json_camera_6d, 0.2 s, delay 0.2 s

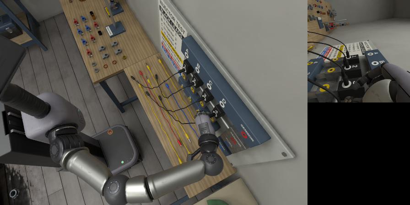R 195 55 685, 41 -26 87, -41 -91 -7, 8, tips 13 25 104, 14 55 106, 6 37 55, -8 36 48. Base. Camera 1819, -8 -38 -92
{"arm": {"position": [0.195, 0.055, 0.685], "rotation": [-0.814, 0.326, 0.481, -0.408, -0.910, -0.073], "gripper": 0.008, "thumb": [0.013, 0.025, 0.104], "index": [0.014, 0.055, 0.106], "middle": [0.006, 0.037, 0.055], "ring": [-0.008, 0.036, 0.048]}, "base": [0.000, 0.000, 0.000]}

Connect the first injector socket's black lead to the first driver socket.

{"arm": {"position": [0.117, 0.024, 0.747], "rotation": [-0.954, 0.128, 0.273, -0.186, -0.963, -0.197], "gripper": 0.008, "thumb": [0.012, 0.024, 0.104], "index": [0.013, 0.055, 0.106], "middle": [0.005, 0.036, 0.061], "ring": [-0.008, 0.035, 0.054]}, "base": [0.000, 0.000, 0.000]}
